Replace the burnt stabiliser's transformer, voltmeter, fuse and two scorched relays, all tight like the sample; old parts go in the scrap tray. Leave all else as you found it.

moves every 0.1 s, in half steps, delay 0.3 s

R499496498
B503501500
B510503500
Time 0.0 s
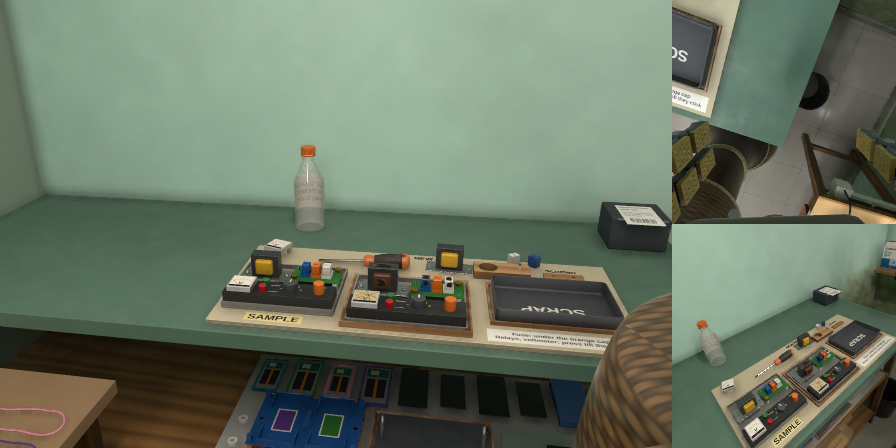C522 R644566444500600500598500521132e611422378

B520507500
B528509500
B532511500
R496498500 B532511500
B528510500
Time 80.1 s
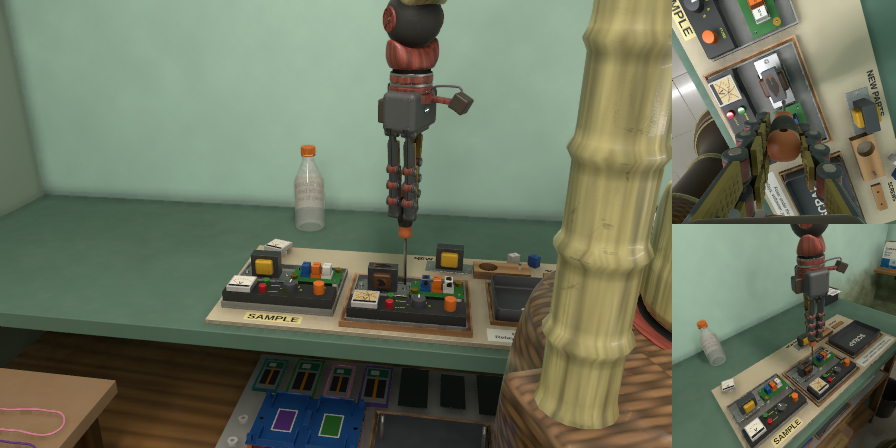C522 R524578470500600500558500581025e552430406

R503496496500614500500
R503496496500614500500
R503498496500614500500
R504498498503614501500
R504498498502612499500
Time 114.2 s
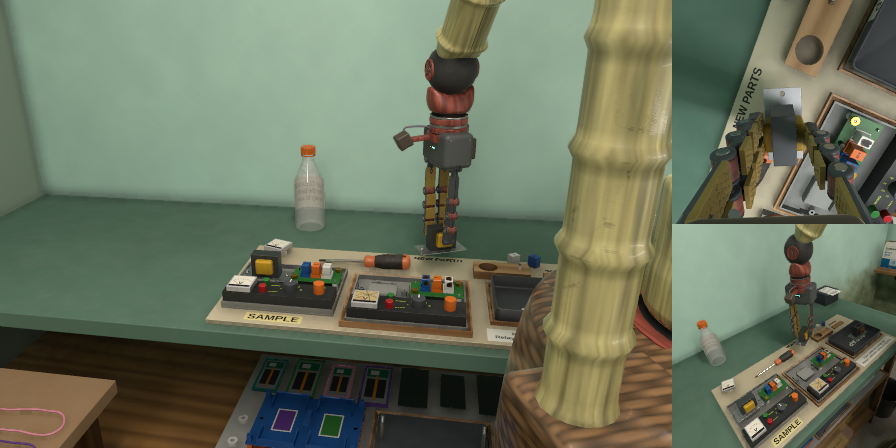C522 R541598492500600500544500410039e558447426

R464484466498392501500
R463484469498392501500
R463484469500390500500
R465484468500390500500
R463482469498392501500
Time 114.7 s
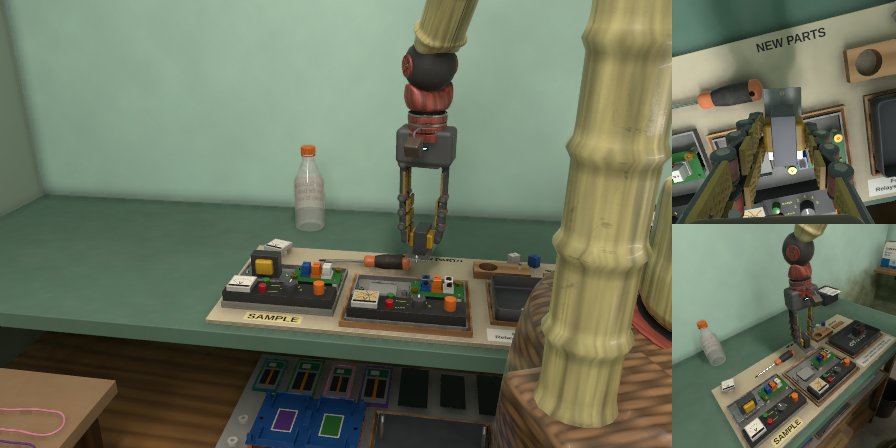C522 R531595484500600500599500483039e552444421

R465484468498392501500
R463484469498392501500
R466490470501392502500
R466512472500400500500
R472536474498412501500
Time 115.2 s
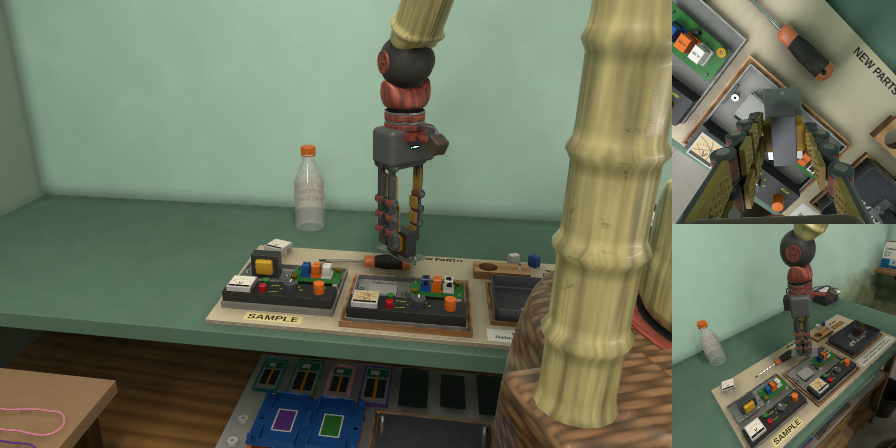C522 R521593476500600500571500570039e547441416

R482548482498444501500
R493540495501476502500
R503524496
R504506498
R503494496500500500500
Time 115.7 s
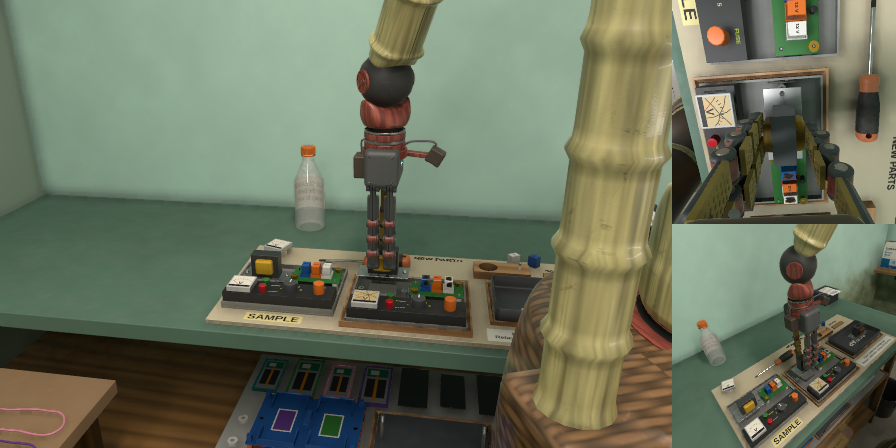C522 R515600472500600500518500598039e543444417

hold
hold
hold
hold
hold
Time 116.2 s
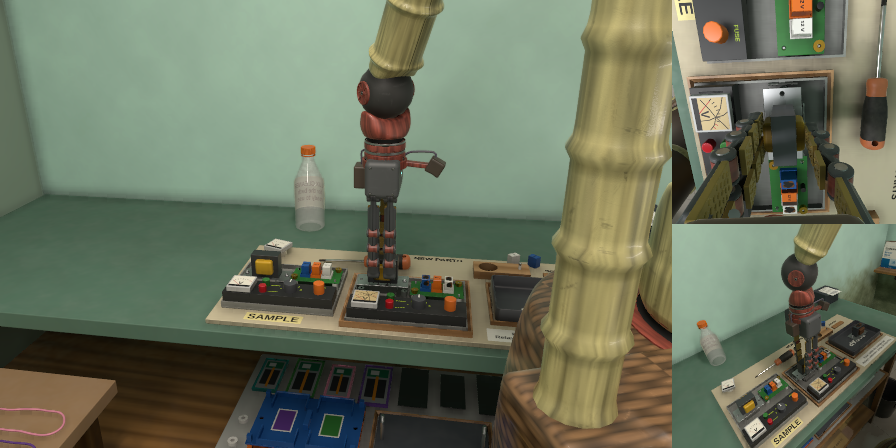C522 R515603471500600500518500598039e542447418

R504500498500498500500
R504508500500496500500
R504516498
R502514499
hold
R502498499
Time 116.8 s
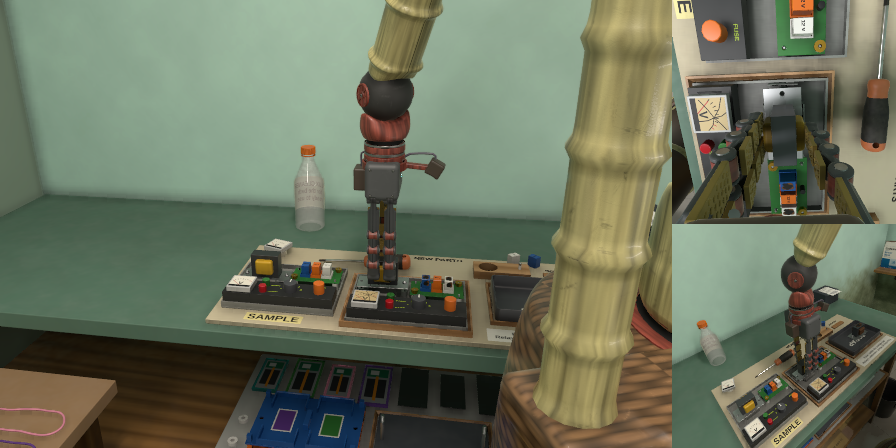C522 R515605471500600500516500599039e541449419

hold
hold
R502490499
R502484499
R502480499
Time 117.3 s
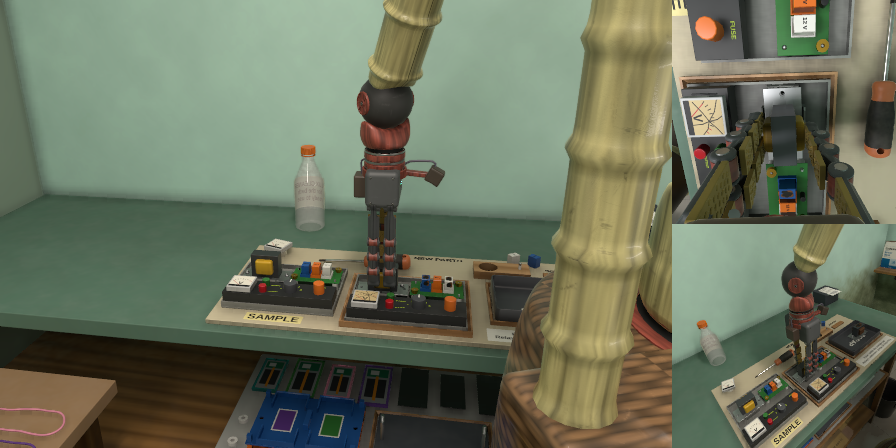C522 R515607472500600500516500599039e541450420

R502480499
R504484498
R502488499
R502490499
hold
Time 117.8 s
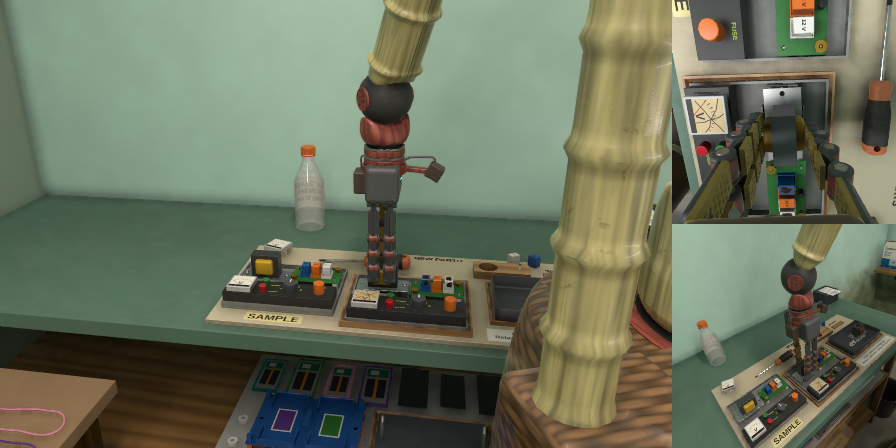C522 R515605472500600500516500599039e541448419

hold
R503500496
R503506496
R503510496
R502506499
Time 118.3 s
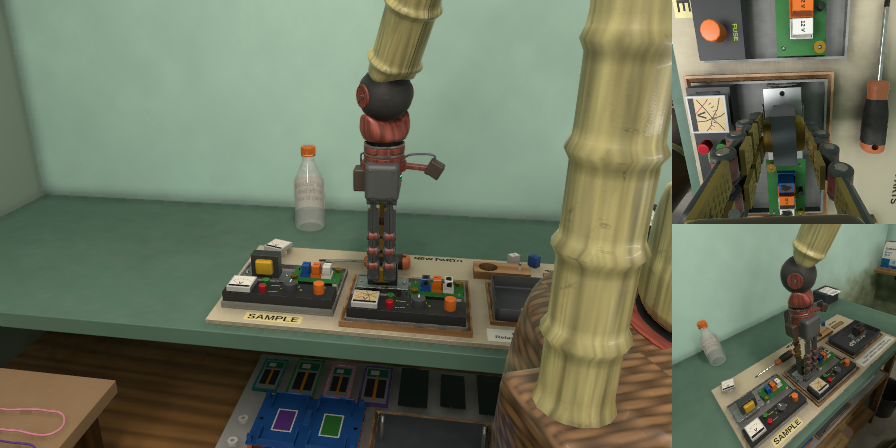C522 R515604472500600500516500599039e541448419

R502502499
R502498499501498502500
hold
hold
R502490499
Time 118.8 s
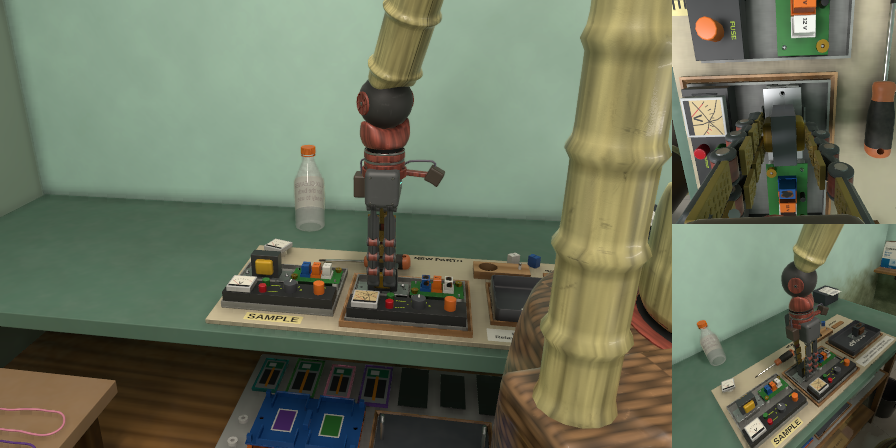C522 R515607471500600500516500599039e541450420

R502486499
R502482499
R502478499
R504480498
R503486496
hold
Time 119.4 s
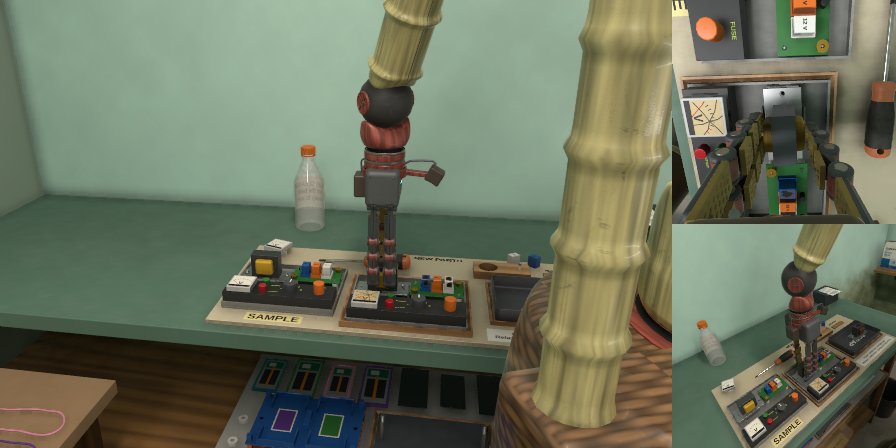C522 R515606472500600499516501599039e541449420

hold
hold
hold
hold
R504498498
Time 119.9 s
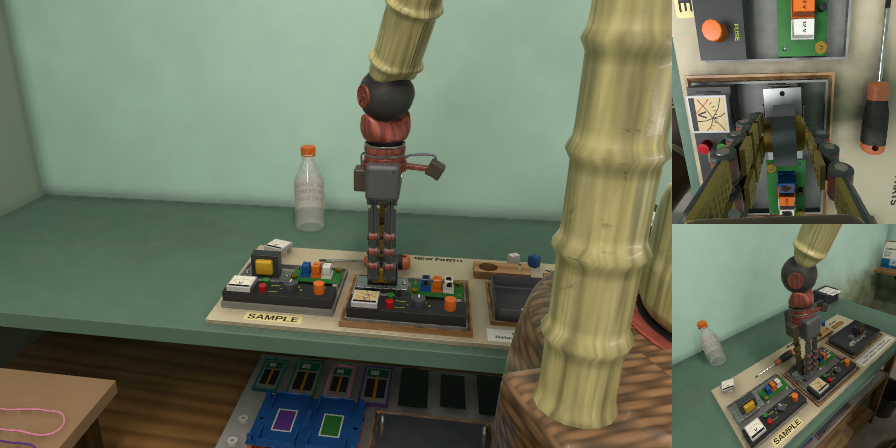C522 R515604472500600500515500599039e542448419

R504504498
R502510499
R502508499
R502502499
hold
hold
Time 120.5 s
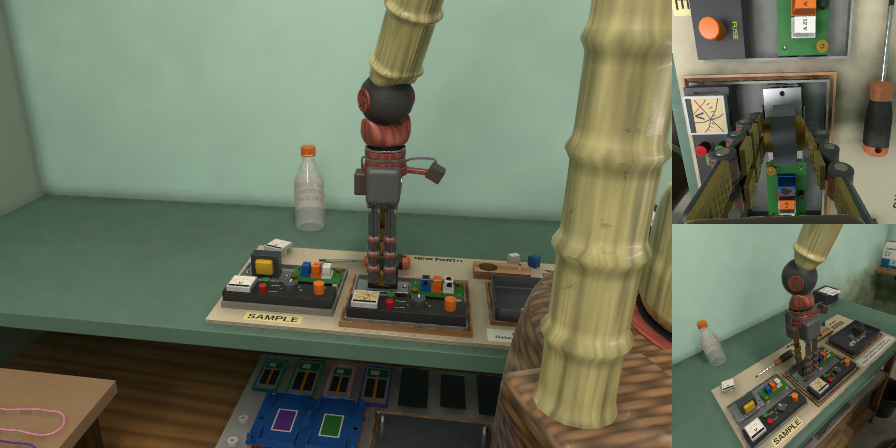C522 R515606472500600500516500599039e541450420

R502494499500500500500
hold
hold
hold
R502496499501500502513
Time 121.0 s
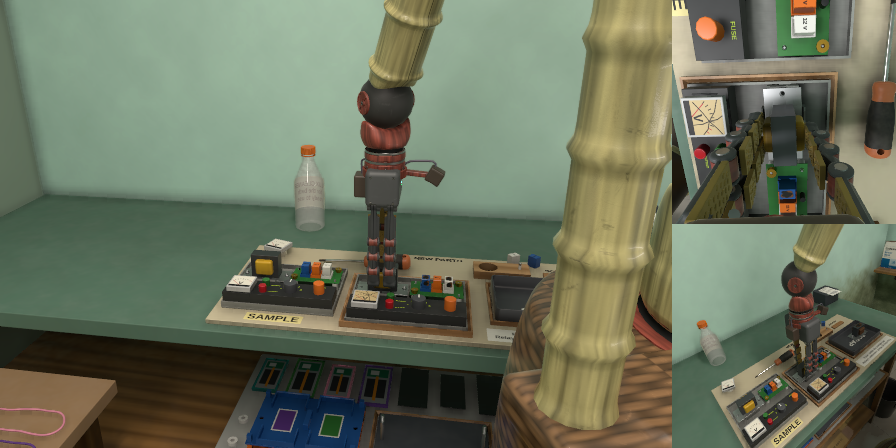C522 R515607472500600499516501599039e541450420

hold
hold
R502494499
hold
hold
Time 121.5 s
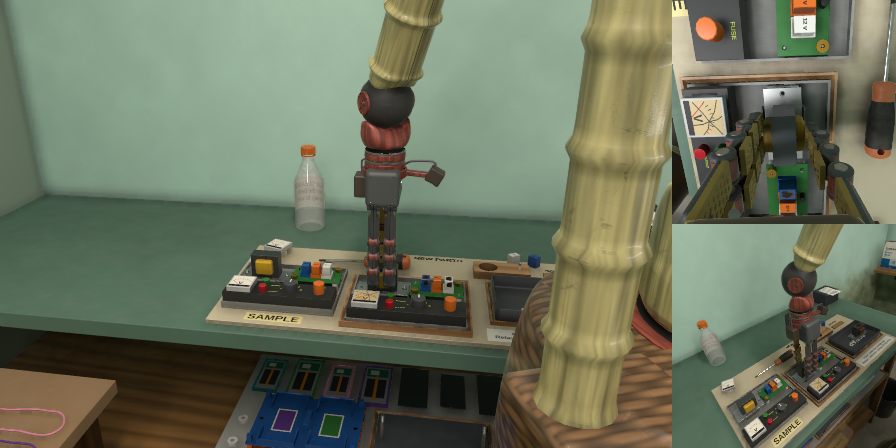C522 R515607472500600499516501599041e541450420

hold
hold
R504476498502500499500
R505454497502504499460
R524428495502524499500
R548424488500550500500
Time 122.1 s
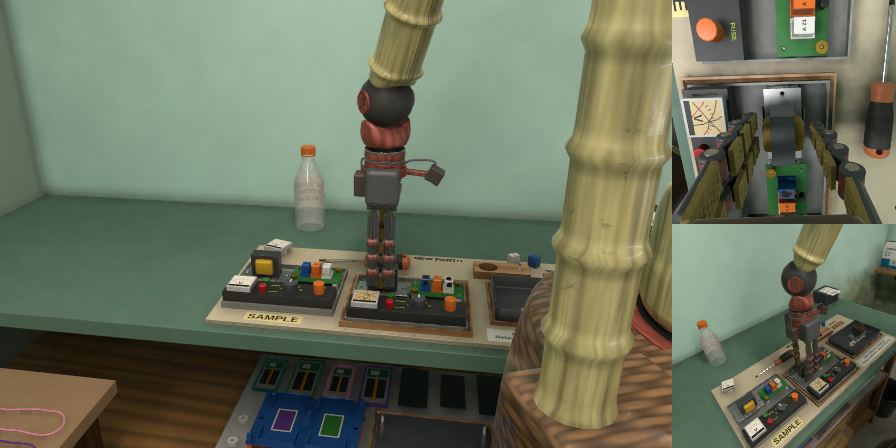C522 R515606472500600500516501599052e541450420

R575444486500580500500
R592478483498600501500
R600502483498610501500
R600504483500612500500
R600502481499612498500
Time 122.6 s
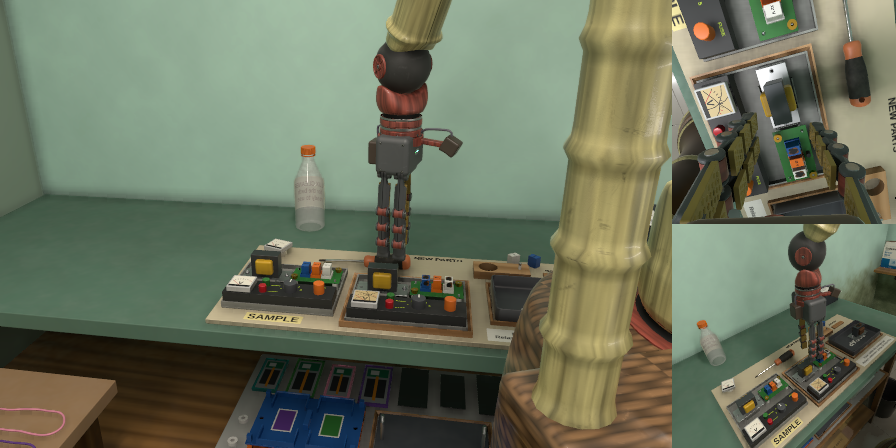C522 R525592470500600501553500585048e551438413

R601502478499612498500
R599500479499612498500
R600502481499612498500
R600502481499612498500
R600504481499610498500
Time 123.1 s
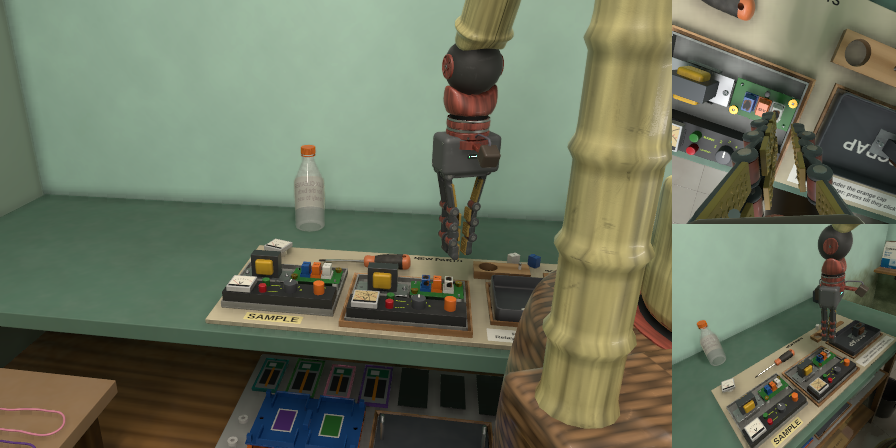C522 R550594466499600500600501503012e564435412

R597508480499610498500
R591516481499602498500
R565528487501574497500
R536534492501540497500
R511526495499516498500
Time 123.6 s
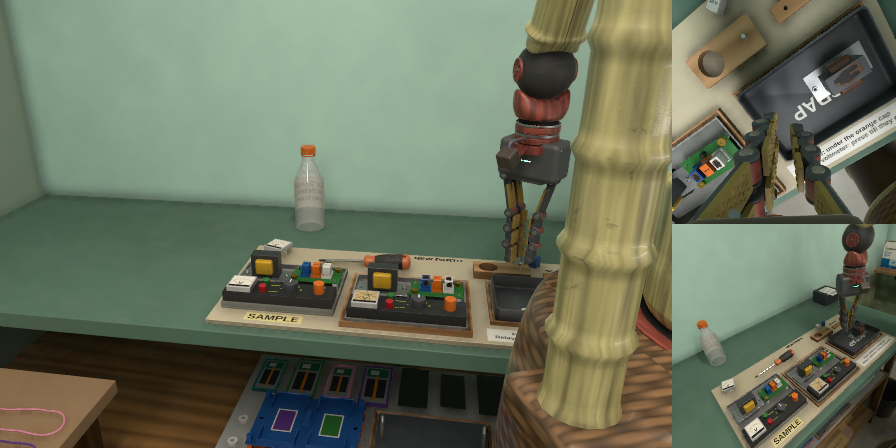C522 R574596462499600500560500420012e577435412

R502510499
hold
hold
hold
hold
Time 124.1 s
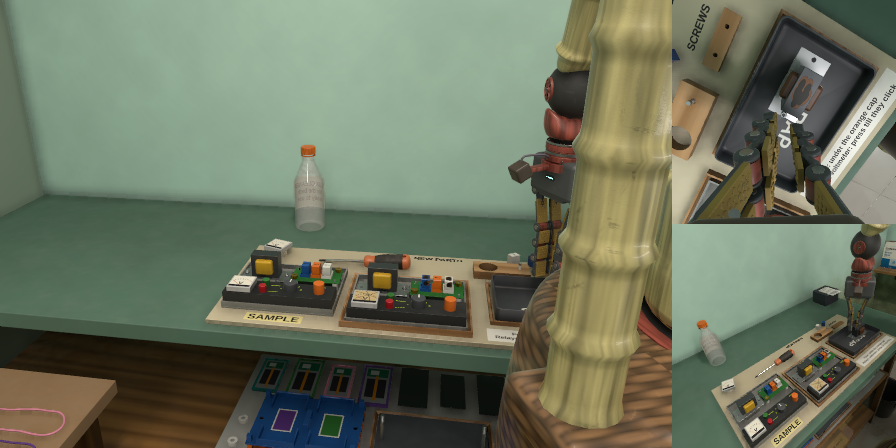C522 R581602461500600500536500407012e580438415

hold
hold
hold
hold
hold
R499510498
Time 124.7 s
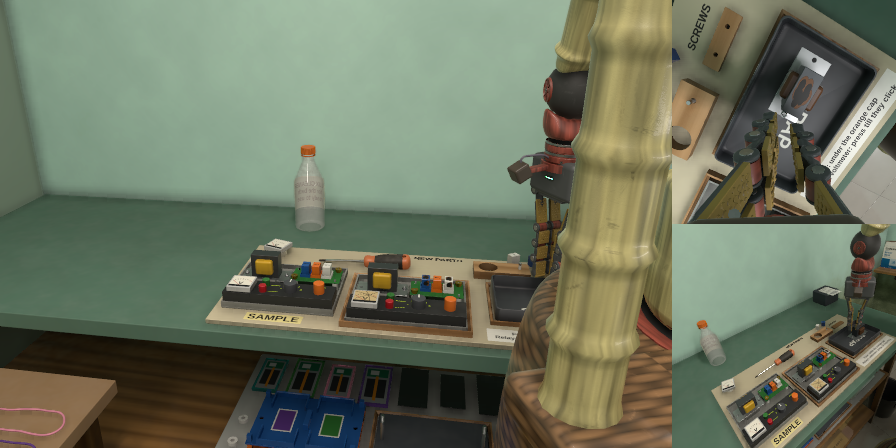C522 R581602461500600500536500407012e580438415

R499524498502500499500
R498536496
R499536498
R500530496
R501522497
R501514497
R501512497
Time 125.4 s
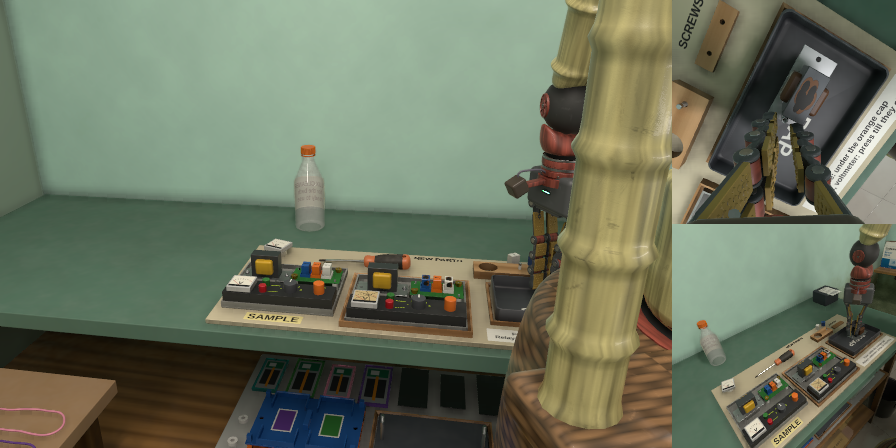C522 R581609461500600500536500407012e580444420

hold
R499500498
hold
R499498498500500500488
hold
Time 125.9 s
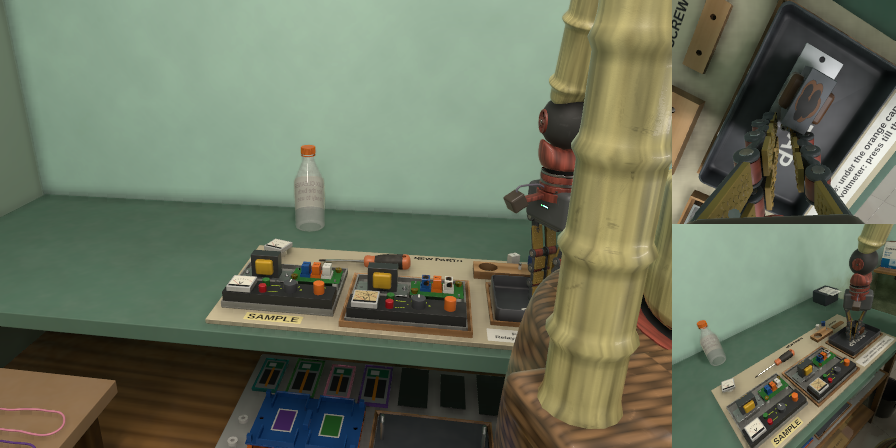C522 R581613461500600500536500407012e580447421

hold
hold
R501496497
hold
hold
hold
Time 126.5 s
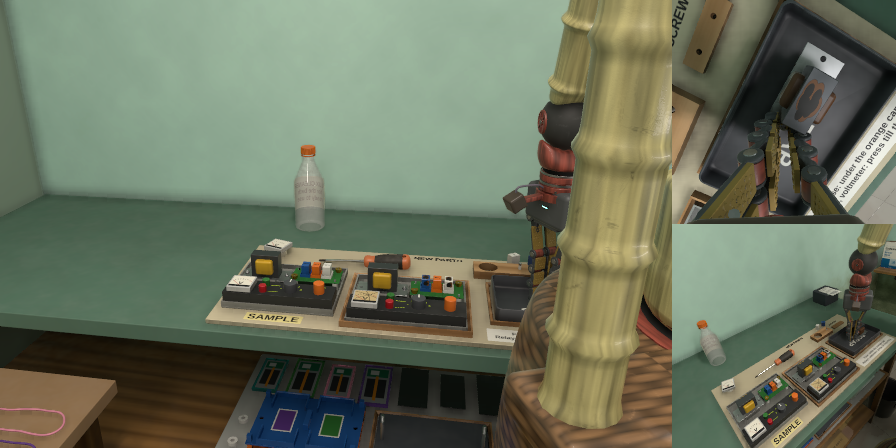C522 R581613461500600500536500407007e580447421

hold
hold
hold
hold
hold
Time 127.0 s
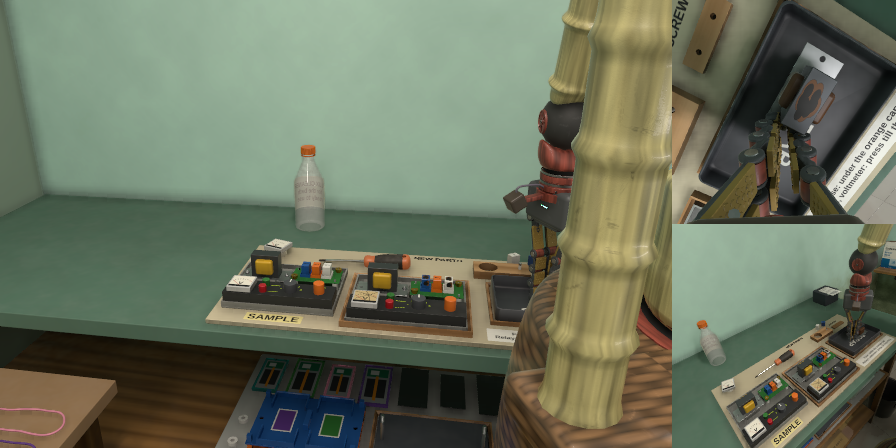C522 R581613461500600500536500407006e580447421

hold
R501484497
R497468499
R477450502
R452446506
R420456514
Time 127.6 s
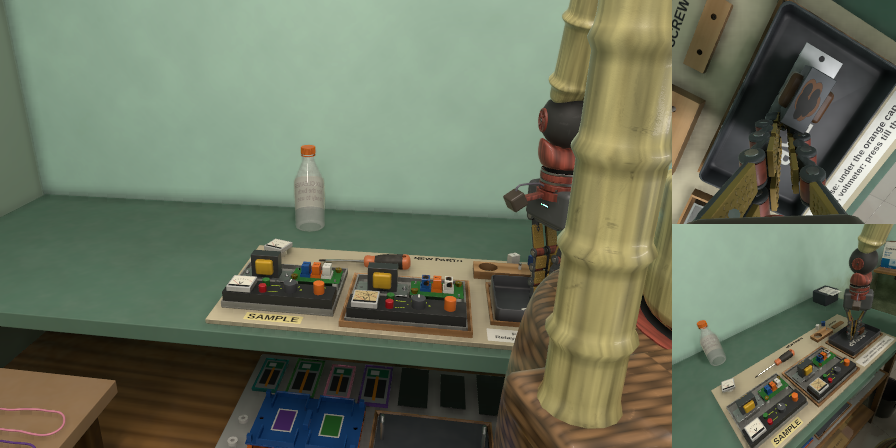C522 R581610461500600500536500407006e580445420

R398472514
R386482517
R384484518
R386484517
R388484516
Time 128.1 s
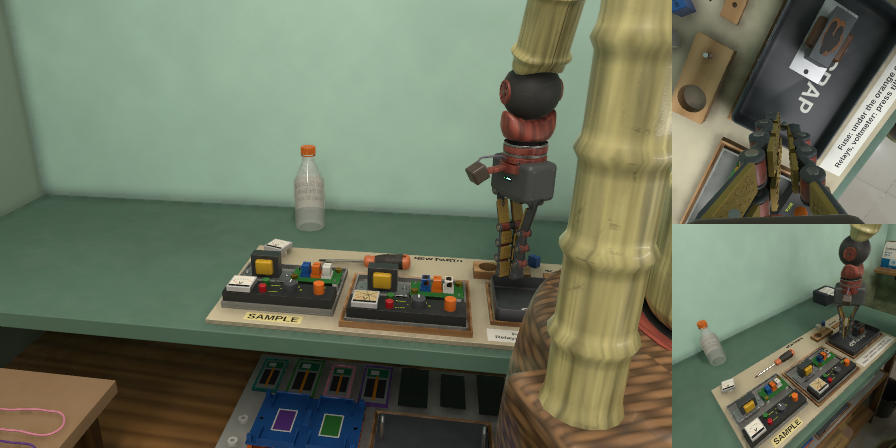C522 R561601464501600500536500407006e567439416

R389482518
R389482518
R388482516
R387484519
R389488518
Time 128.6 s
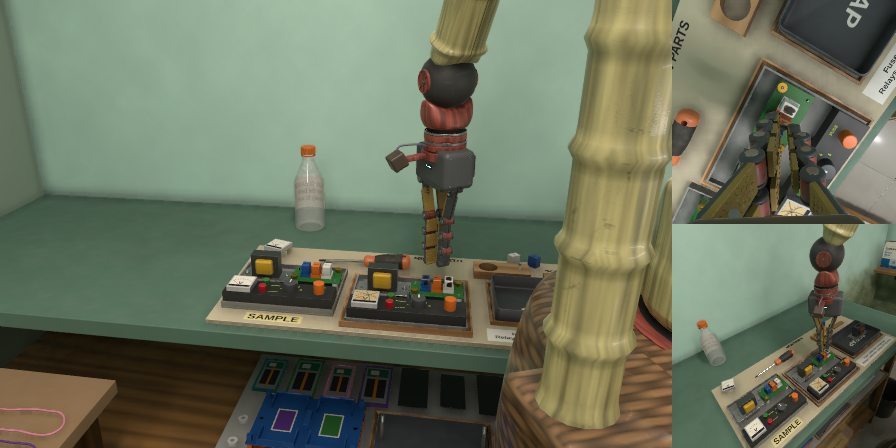C522 R532598468501600500536500407006e552440415

R396496515
R427512511
R461526506
R489522501
R498508501
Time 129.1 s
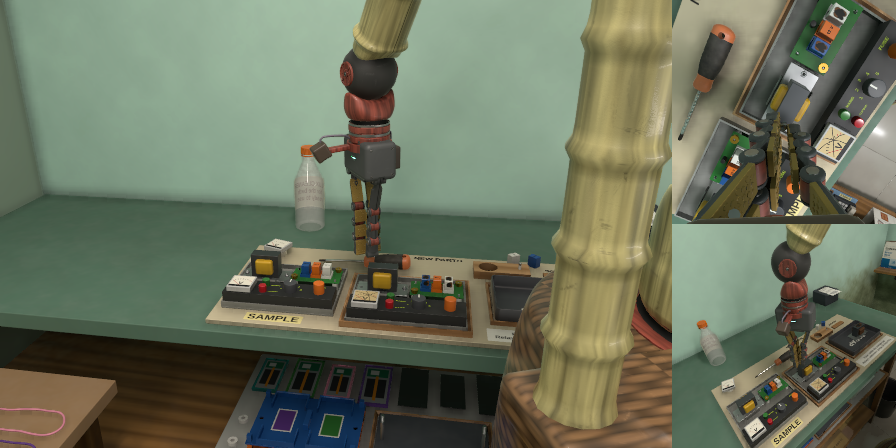C522 R507596472501600500536500407006e540444415

hold
hold
hold
hold
hold
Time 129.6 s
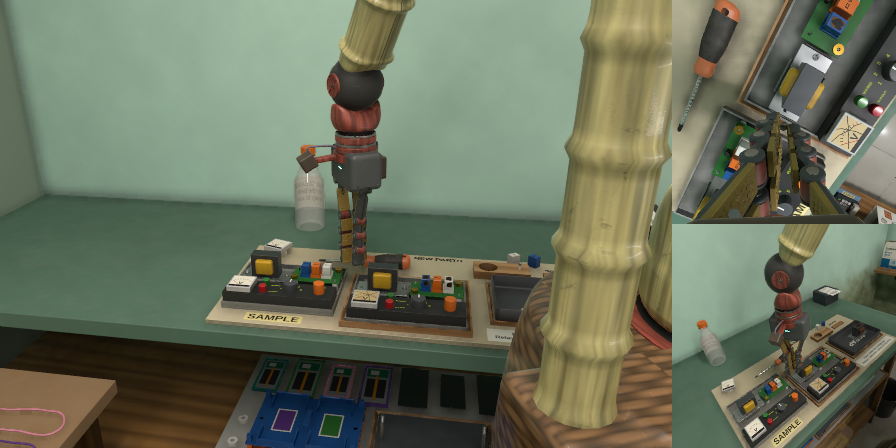C522 R504600472500600500536500407006e536448417

hold
hold
hold
R504496498
R505496497
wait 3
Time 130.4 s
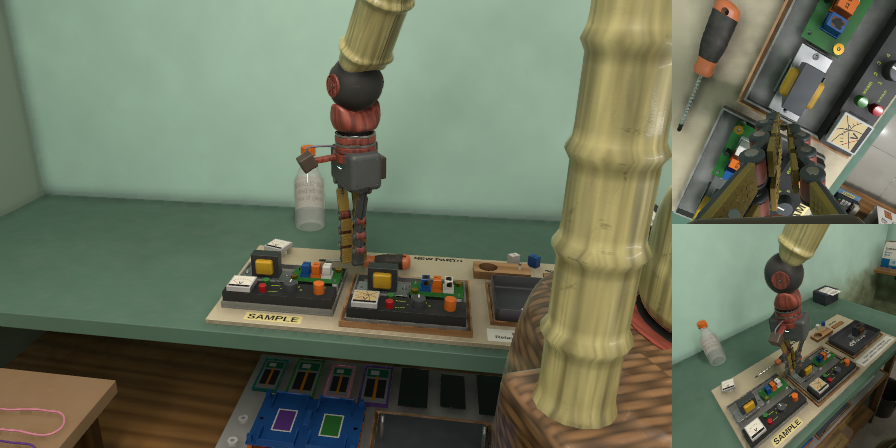C522 R504600472500600500536500407006e537448417

R502516499
R502534499
R504546498
R504538500
R505526497
